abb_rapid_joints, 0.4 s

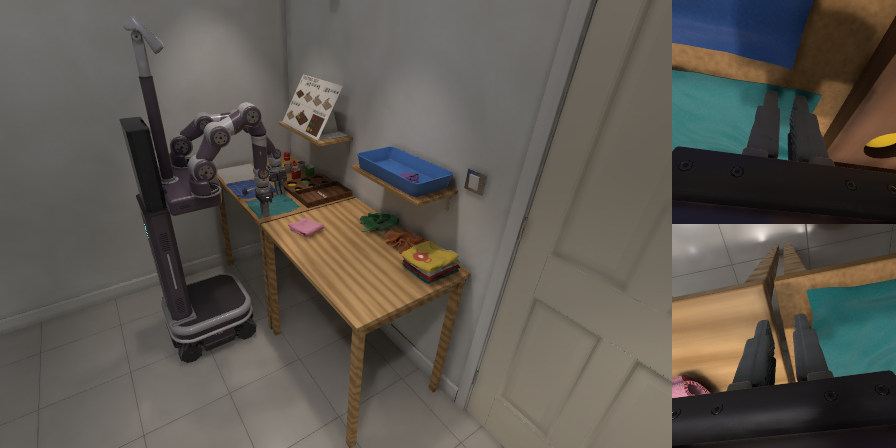R joints 2 31 21 128 1 -1 -2, 326 -197 47, 1 0 -100, 0 100 0, 22. L joints -11 54 22 70 25 34 -100, 522 44 16, -1 -24 -97, 100 -1 0, 14. Torso joints 674. Base. Camera -290 -1768 951, 48 72 -50, 84 -54 2
T_ROB_R: MoveAbsJ [1.6,31.2,21.4,127.6,1.0,-0.6,-2.4], vmax, fine, tool0;
T_ROB_R: g_MoveTo 21.9;
T_ROB_L: MoveAbsJ [-11.1,53.6,21.8,70.4,24.9,34.3,-100.0], vmax, fine, tool0;
T_ROB_L: g_MoveTo 14.5;
Set_torso [673.9];
Set_base [0.0,0.0,0.0];

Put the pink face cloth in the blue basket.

T_ROB_R: MoveAbsJ [2.5,28.5,18.8,127.4,0.6,5.0,-5.0], vmax, fine, tool0;
T_ROB_R: g_MoveTo 33.9;
T_ROB_L: MoveAbsJ [-11.0,51.4,21.7,72.0,24.1,35.0,-98.9], vmax, fine, tool0;
Set_base [0.0,-0.2,0.0];
